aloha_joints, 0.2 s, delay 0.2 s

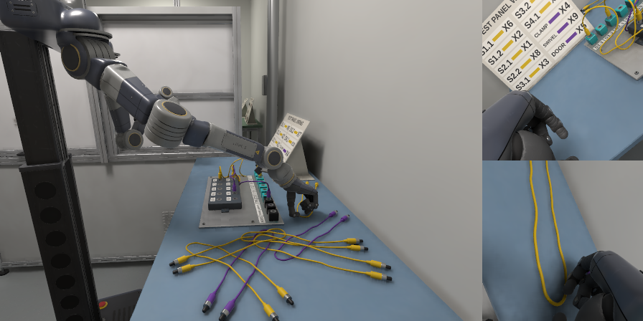R joints 43 58 -89 37 57 -27 -8, 648 -407 4, 4 -25 -97, 99 16 -1, 12, tips 17 28 106, 18 66 107, 6 43 75, -10 40 67, -22 39 60. L joints 7 14 26 113 26 -104 -48, 420 292 175, 0 0 -100, -91 42 0, 13, tips 15 -27 125, 15 -66 125, 6 -44 75, -10 -40 66, -22 -39 59. Torso joints 726. Base. Camera 190 -1059 405, 34 90 -26, 93 -36 -1
[0.130, 0.253, 0.462, 1.972, 0.445, -1.812, -0.839, 0.13, 0.015, -0.027, 0.125, 0.015, -0.066, 0.125, 0.006, -0.044, 0.075, -0.010, -0.040, 0.066, -0.022, -0.039, 0.059, 0.754, 1.011, -1.548, 0.652, 0.997, -0.474, -0.137, 0.13, 0.017, 0.028, 0.106, 0.018, 0.066, 0.107, 0.006, 0.043, 0.075, -0.010, 0.040, 0.067, -0.022, 0.039, 0.060, 0.726, 0.000, 0.000, 0.000]

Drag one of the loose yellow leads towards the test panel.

[0.129, 0.253, 0.461, 1.970, 0.444, -1.810, -0.839, 0.13, 0.015, -0.027, 0.125, 0.016, -0.066, 0.126, 0.006, -0.044, 0.075, -0.010, -0.040, 0.067, -0.022, -0.039, 0.060, 0.726, 0.996, -1.536, 0.600, 1.024, -0.445, -0.174, 0.13, 0.017, 0.028, 0.106, 0.018, 0.067, 0.107, 0.006, 0.043, 0.075, -0.010, 0.040, 0.067, -0.021, 0.040, 0.059, 0.726, 0.000, 0.000, 0.000]
